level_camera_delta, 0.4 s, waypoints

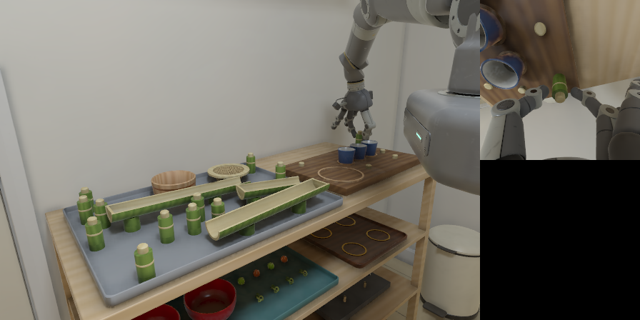R 447 273 1203, 18 98 11, -31 -5 95, 40, tips 0 -33 176, 30 124 158, 0 31 178, -30 119 162. Base. Camera 355, -1 29 96, 100 4 0

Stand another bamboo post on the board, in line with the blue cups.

R477448480500503500504t500498500i500501500m500502500r500505496 B500500500
